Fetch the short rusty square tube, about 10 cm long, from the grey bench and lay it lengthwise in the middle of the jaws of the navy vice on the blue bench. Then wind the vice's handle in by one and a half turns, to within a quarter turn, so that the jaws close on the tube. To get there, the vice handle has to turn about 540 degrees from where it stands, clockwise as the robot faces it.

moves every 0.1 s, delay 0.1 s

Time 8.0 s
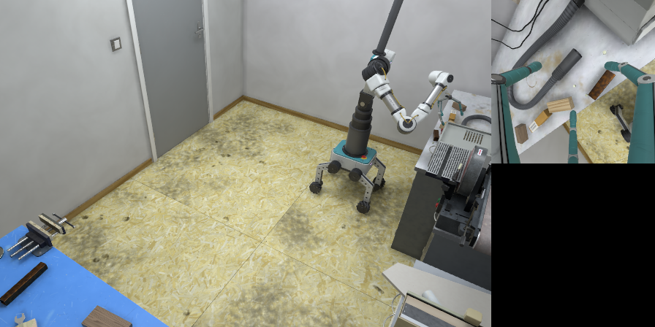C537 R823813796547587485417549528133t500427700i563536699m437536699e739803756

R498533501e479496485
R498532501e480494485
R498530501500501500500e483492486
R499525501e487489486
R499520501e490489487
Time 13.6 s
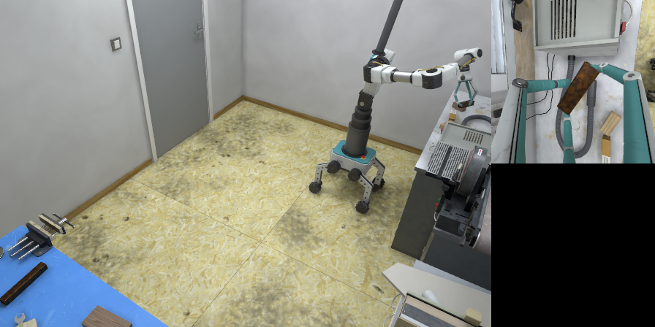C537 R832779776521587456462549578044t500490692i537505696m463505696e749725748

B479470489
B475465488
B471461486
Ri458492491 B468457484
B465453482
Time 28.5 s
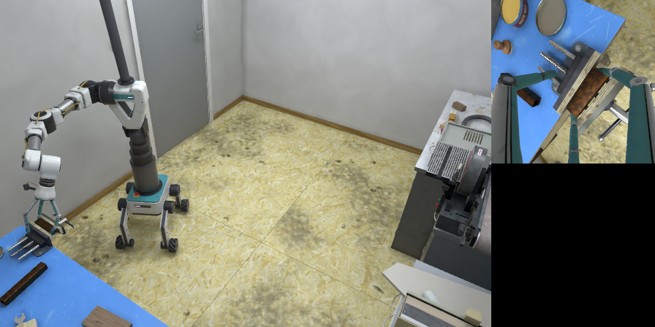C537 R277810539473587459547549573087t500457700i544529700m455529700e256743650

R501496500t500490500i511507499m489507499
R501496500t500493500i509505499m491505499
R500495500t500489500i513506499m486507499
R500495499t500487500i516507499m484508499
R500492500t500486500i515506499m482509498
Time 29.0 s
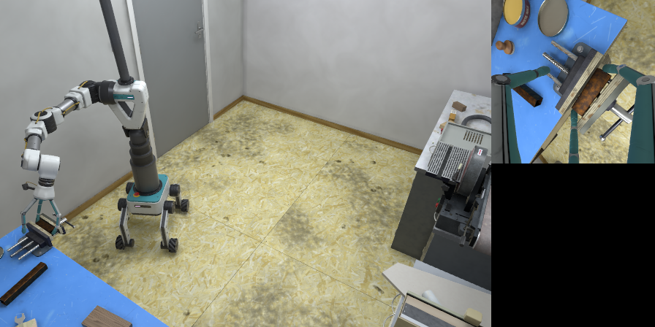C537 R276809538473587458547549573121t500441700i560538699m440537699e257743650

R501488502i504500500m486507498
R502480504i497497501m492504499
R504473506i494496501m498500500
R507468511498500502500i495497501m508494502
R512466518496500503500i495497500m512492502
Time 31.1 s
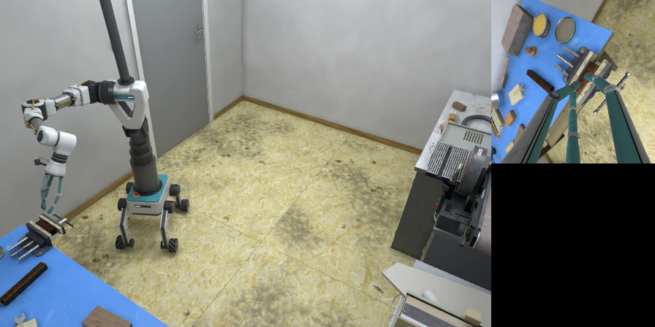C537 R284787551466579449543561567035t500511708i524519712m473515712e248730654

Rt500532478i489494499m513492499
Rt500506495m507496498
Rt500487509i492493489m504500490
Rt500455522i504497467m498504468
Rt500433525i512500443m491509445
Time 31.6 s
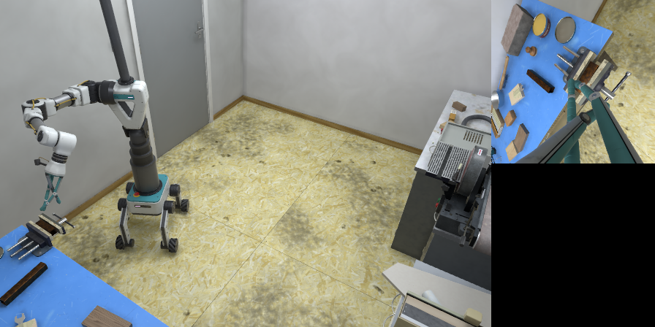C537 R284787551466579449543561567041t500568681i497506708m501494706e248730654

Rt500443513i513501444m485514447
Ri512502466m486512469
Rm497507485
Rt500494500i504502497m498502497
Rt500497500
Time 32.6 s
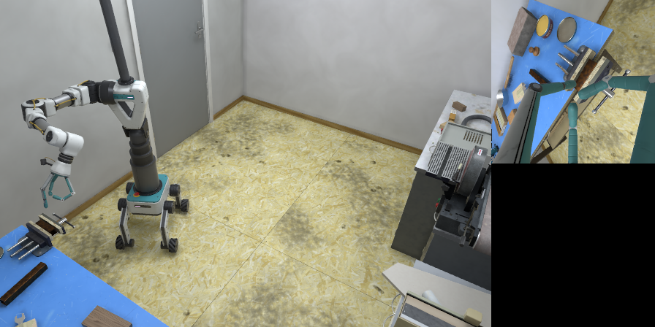C537 R287789553463573443540568562008t500500699i513508646m487508646e247730654

R533521529483500511500
R535523531481500512500
R536524532481500513500
R533529528481501513500e543512487
R527537520481501513500e553512487
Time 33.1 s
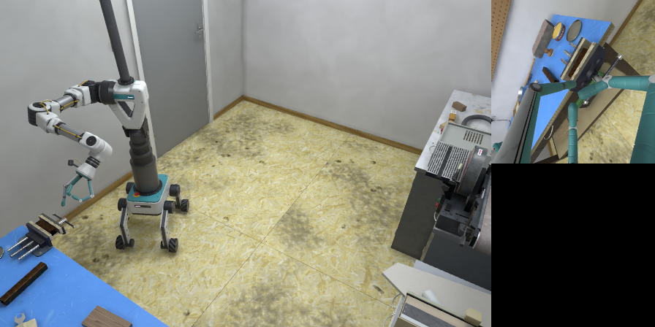C537 R299796563454552428528585544008t500500699i513508646m487508646e254732651

R518546509481500513500e559515488
R509554498481500512500e562525490
R502556490483500511500e558537493
R498554486485500509500e547546497
R495545483489500507500
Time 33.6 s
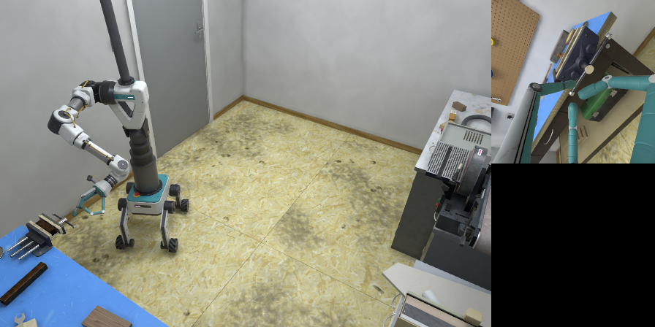C537 R305814566447521418512598518008t500500699i513508646m487508646e279740647

R492537481493500505500
R489528479
R489521479
R490514484
R494507491500499500500
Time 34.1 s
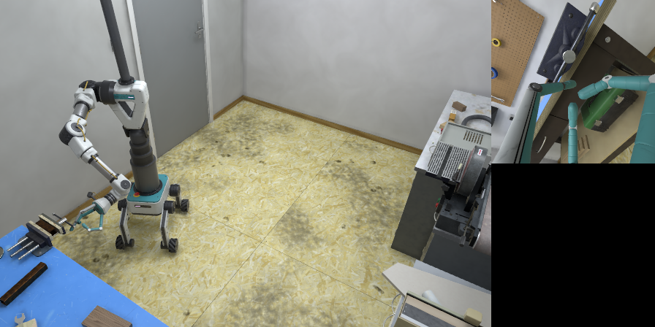C537 R302830557445509417505600507008t500500699i513508646m487508646e288756647

hold
hold
hold
R504492497
R506484494
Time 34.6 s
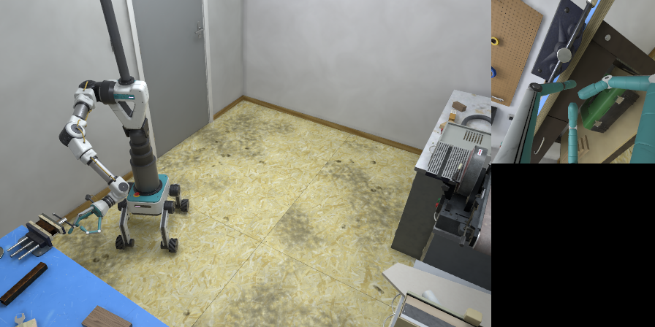C537 R300832555446509416505600507008t500500699i513508646m487508646e287758647

R506474494
R503466498
R495461504
R486455508t500495502
R474459516t500492503
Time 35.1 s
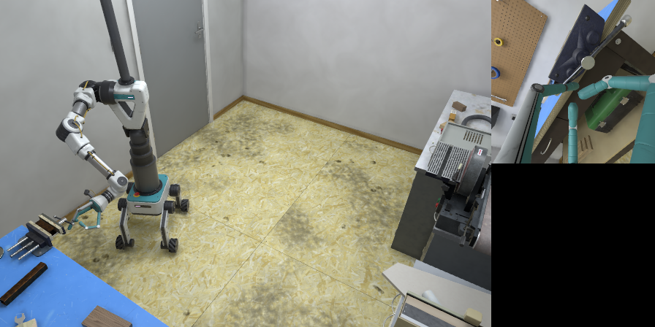C537 R301821554446509416505600508012t500506697i513508646m487508646e286751647

R465469521t500491504
R459485525t500491503e466476503
R458500526t500493503
R462516525
R469529521t500497501
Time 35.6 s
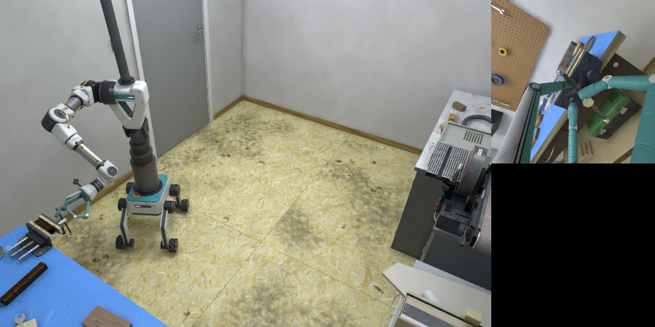C537 R286813562447509416505600507010t500497701i513508646m487508646e272738647

R480541514
R492547507t500502499
R506547498t500504498
R519543490t500507497
R530534482t500509497e535539499
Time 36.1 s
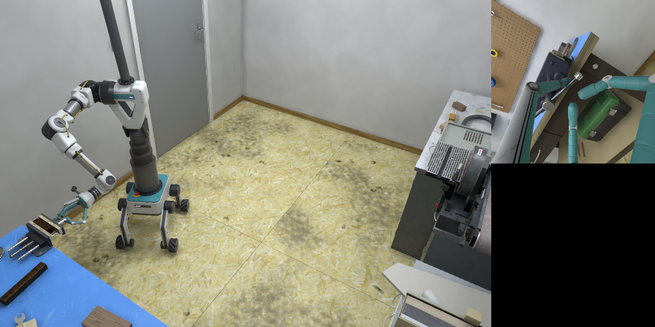C537 R280830565446508416505600507013t500492702i513508646m487508646e269749647

R539522477t500509497
R544506474t500509497
R544491475t500508497
R538475478t500506498
R529462483
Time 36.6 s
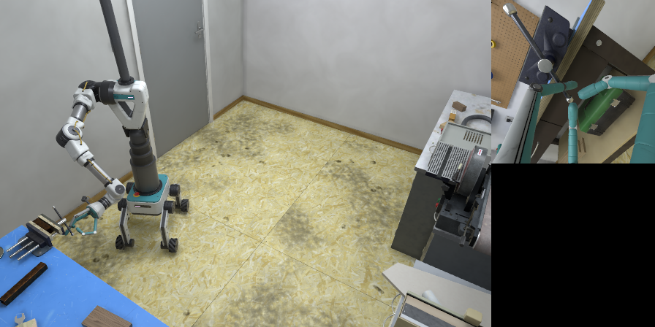C537 R293836557446509417505600507010t500503698i513508646m487508646e283760647

R515453490t500499501
R504449497t500495502
R489451506
R477457514t500492504
R466468521t500490504e467465502
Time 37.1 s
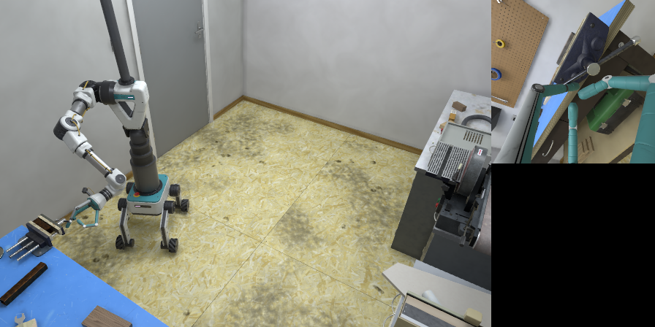C537 R299818554446509416505600507013t500508697i513508646m487508646e283749647

R460481524t500489504
R463492523t500490503
R471501519t500493502
R482505513
R492504509t500503499
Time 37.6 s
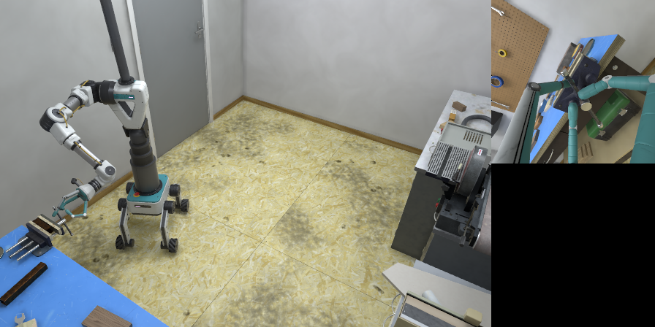C537 R286812561446509416505600507011t500496701i513508646m487508646e270738648

R501495511t500504499
R509486514t500505498
R514475517503500498500t500505498
R514468516507500496500
R507465510511501493500t500503499
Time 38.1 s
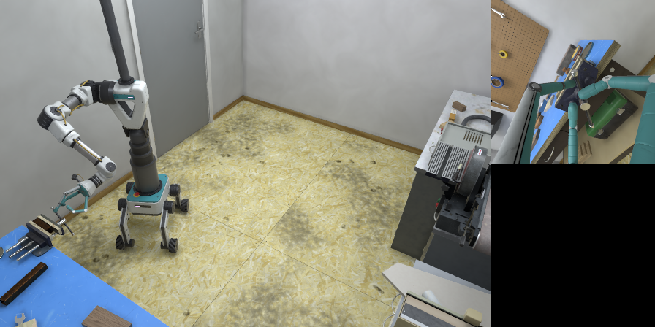C537 R286808567446511416506599509008t500500699i513508646m487508646e268735648

R499466503515501490500t500500501e470462514
R493468497517501488500t500499501
R490470493518500488500
R487477487518500488500
R484483481517499489500
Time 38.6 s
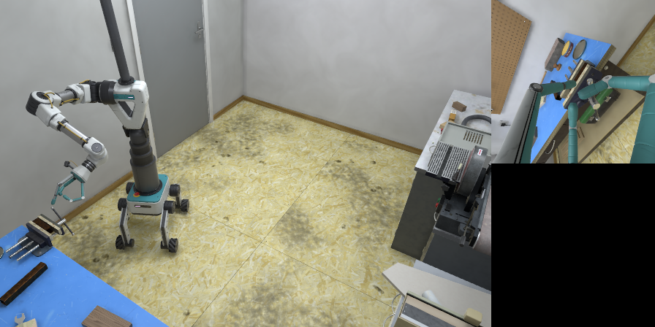C537 R285797567449537422520593531008t500501700i513508646m487508646e257720654

R483489478516499489500
R483492477514499490500
R484493479512500491500
R486494482510500493500
R491495488507499495500
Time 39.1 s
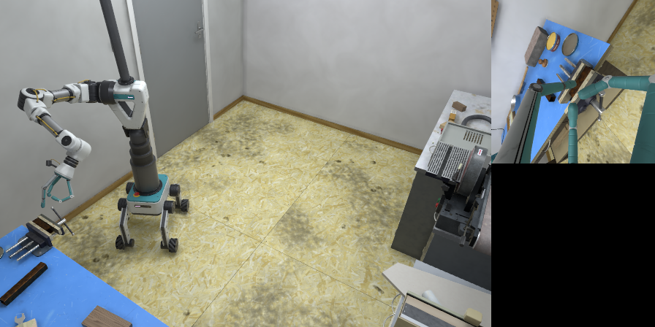C537 R278795559456560433533580550008t500500700i513508646m487508646e245718658

hold
hold
hold
hold
R492506501
R482514502500501500500e488508503
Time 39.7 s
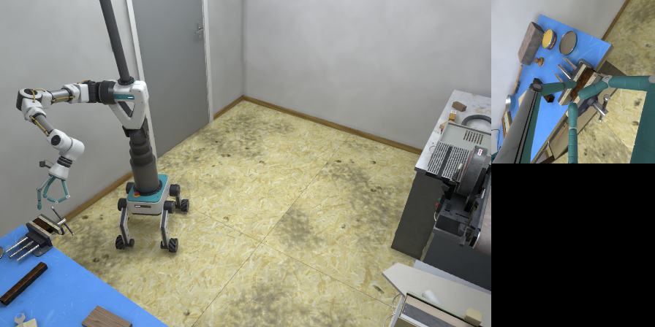C537 R276795556459565436535576554008t500500700i513508646m487508646e243719659

R472521502501501499500e483510505
R468523502
R469522502502500499500
R473521501
R483519501
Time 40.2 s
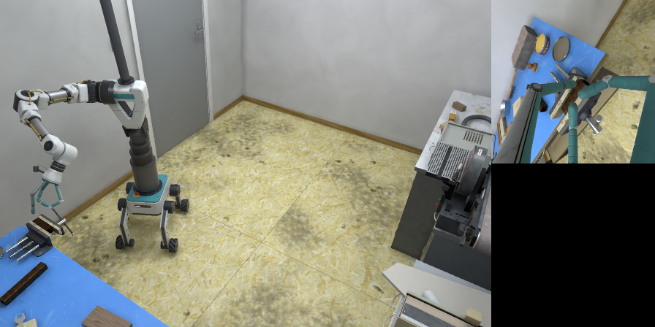C537 R266803556459566437536575555008t500500700i513508646m487508646e236722661

R492517501
R501515500
R506514498
R511509494
R514503492
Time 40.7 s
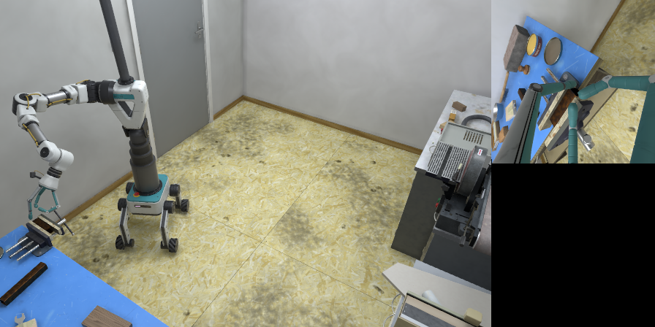C537 R262811556459566437536575556008t500500700i513508646m487508646e234726661

R516500491
R516499492
R515499493
R512498494
R508498496
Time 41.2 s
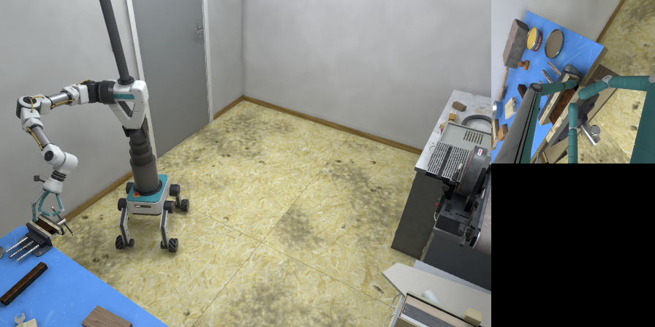C537 R267812552459566437536575556008t500500700i513508646m487508646e240728657

hold
Rt500499499
hold
hold
Rt500500501
hold
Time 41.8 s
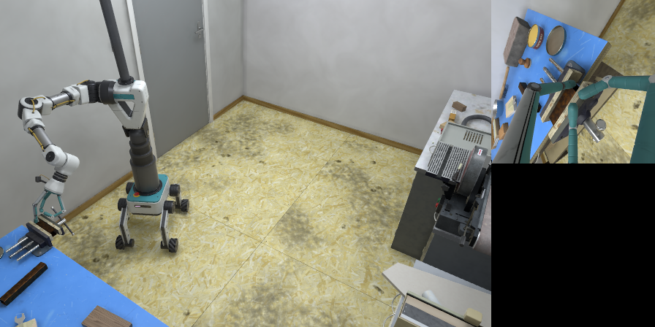C537 R269812551459566437536575556008t500499700i513508646m487508646e242729657

hold
R500499501
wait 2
R501491502
R502482504e498491503
R506473508498500501500e499485504
R511472514495500503500e502481504
R520478520491500506500e507485501
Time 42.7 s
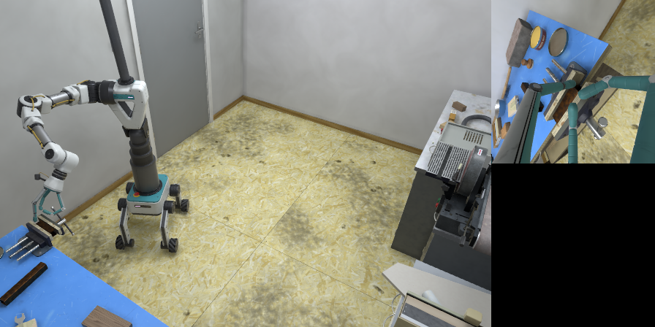C537 R269809552459566437536575556008t500500700i513508646m487508646e241726658

R528486526487500509500e517488496
R534493529484500511500
R538495531482500512500
R538495531481500513500
R537496529482501512500
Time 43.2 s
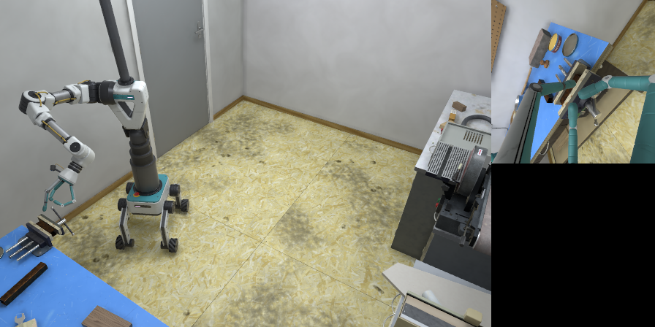C537 R280801561453548426526588540008t500500700i513508646m487508646e248720656

R530503521483501512500
R522510511484501511500
R513518501485500510500
R507522493487500509500
R500523487490500507500
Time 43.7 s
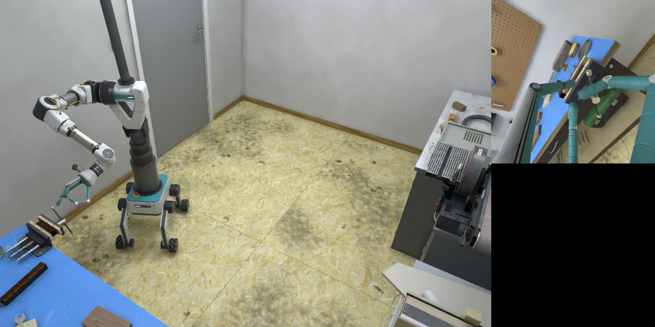C537 R290801569447523418512597519008t500500700i513508646m487508646e266726650

R494521484e515527494
R490518484497500502500
R489514487
R487512495
R485511502
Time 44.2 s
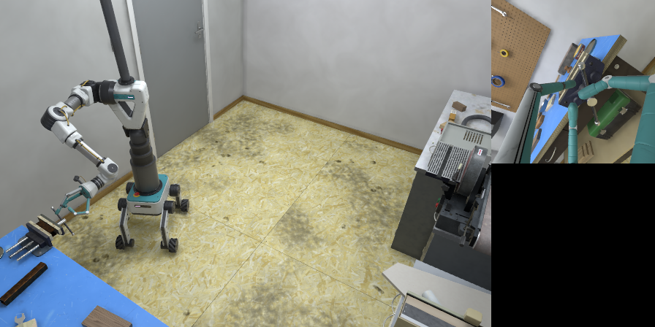C537 R288810562446509416505600507008t500500700i513508646m487508646e272736648

R483511508
R483513511
R484517512
R485522511t500502499
R488525509t500503498
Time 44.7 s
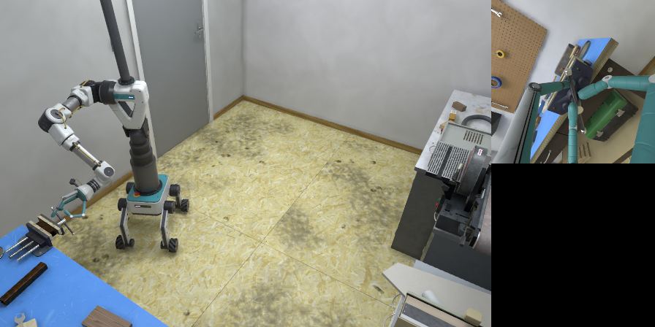C537 R282815564446509416505600508010t500497701i513508646m487508646e268739648

R492524506t500503498
R496521505t500503499
R499516503t500504499
R501512502t500505499e506511499
R502509501
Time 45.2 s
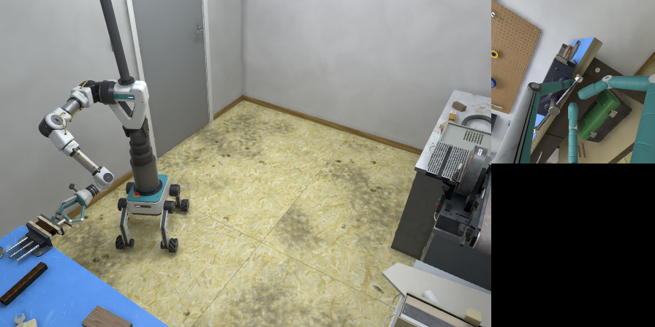C537 R278825566446509416505600508009t500498700i513508646m487508646e267746647

R502506501t500506498
Rt500507497
Rt500508497
Rt500508497
Rt500508497
Rt500509497
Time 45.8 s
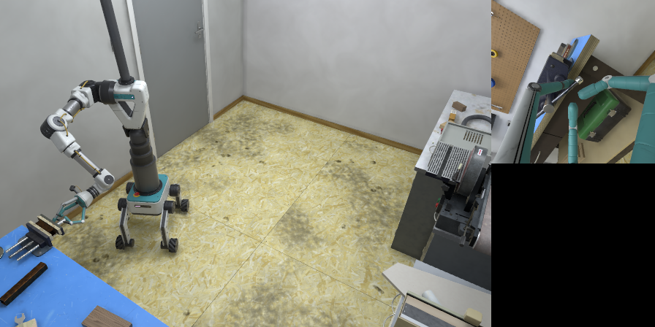C537 R278827566446509416505600507009t500498700i513508646m487508646e268747647

R503497505
R507491510t500509497
R511482516t500509497
R516472522501500499500
R520462522505500497500t500507497
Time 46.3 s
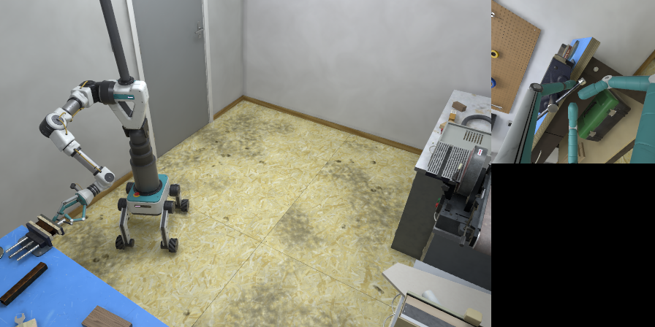C537 R279824568446509417505600508009t500502700i513508646m487508646e268745647

R521453516510500494500
R518447506515500490500t500496501e478447512
R516445501518500488500t500493502
R516447499518500488500
R515450498517500488500t500497501
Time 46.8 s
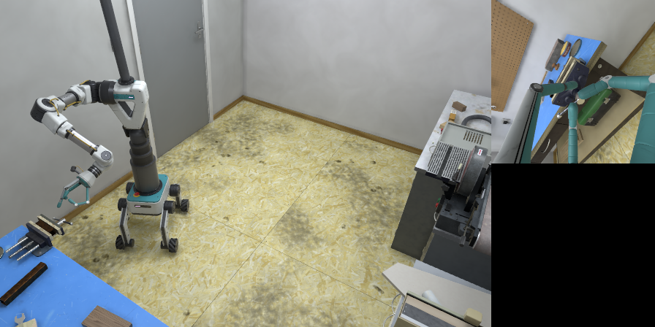C537 R287806573448530420516595525009t500502699i513508646m487508646e261727651

R514456497516500489500t500499501
R512459497515500490500
R511464497513500491500
R510469498511499492500e491485509
R507477499508499494500e493489507
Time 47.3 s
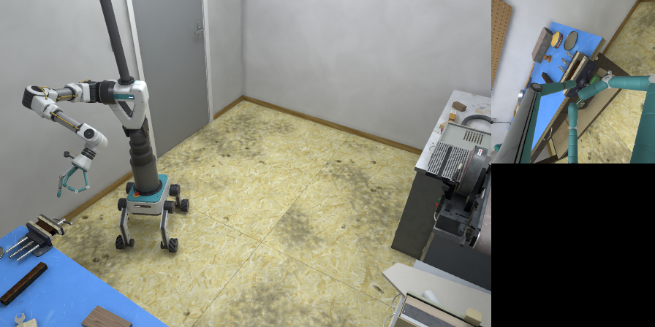C537 R292790572454555430530584546008t500500700i513508646m487508646e252714657

R505486500e497495503
R502493501502500499500
hold
hold
hold
R501499501t500499500
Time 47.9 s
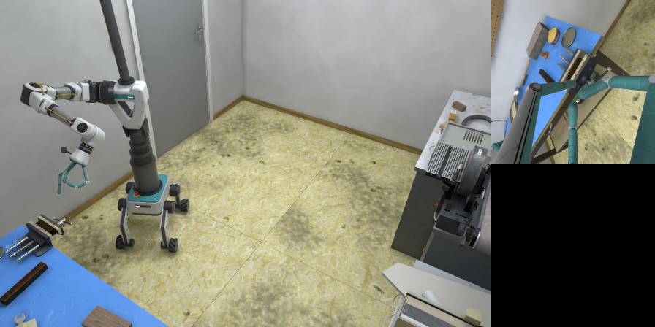C537 R294786572457560433533580551008t500500700i513508646m487508646e250711659

Rt500486504i506503514m494503514
Rt500455508i525514540m475515540
Rt500431505i552530550m448530550
Rt500429497i560535535m440535535
Rt500448492
Rt500474493i518510500m482511500
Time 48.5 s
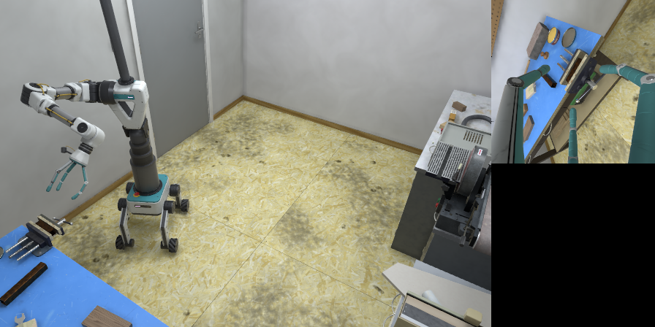C537 R294786572457560433533580551134t500430706i565538699m435537699e251711659

hold
Ri502501500m498501500
hold
hold
hold
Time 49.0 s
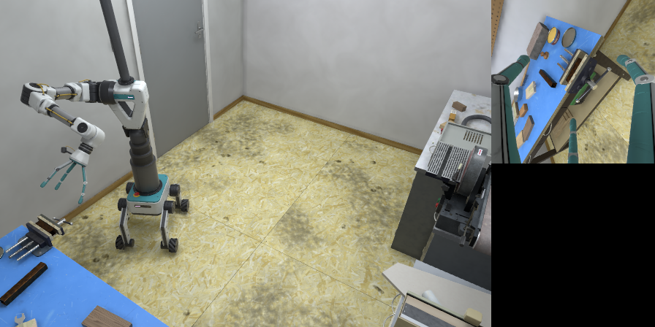C537 R294786572457560433533580551175t500404699i584549700m416549699e251711659

hold
hold
hold
hold
hold
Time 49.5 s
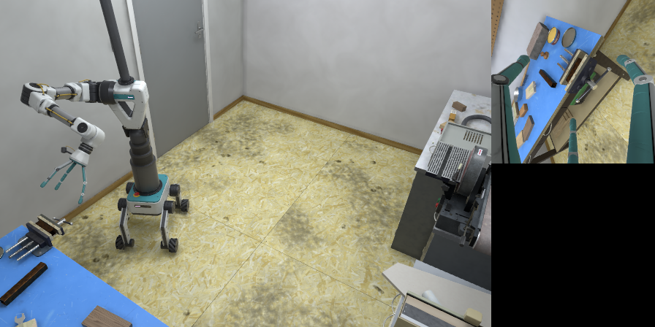C537 R294786572457560433533580551175t500404699i584548700m416548700e251711659

done
